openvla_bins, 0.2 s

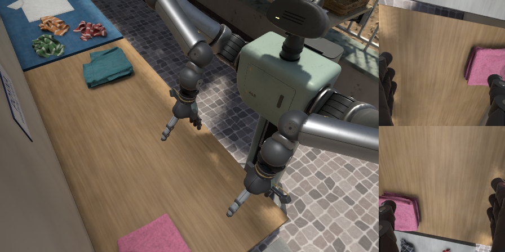R -33 14 996, -16 71 68, 77 -34 54, 126, tips 0 -76 145, 23 74 147, 0 74 146, -23 74 146. L 180 229 817, -17 71 68, -77 34 -54, 126, tips 0 76 145, 23 -74 146, 0 -74 146, -23 -74 147. Base. Camera 1898, -1 -64 -77

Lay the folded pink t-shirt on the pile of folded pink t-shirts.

done
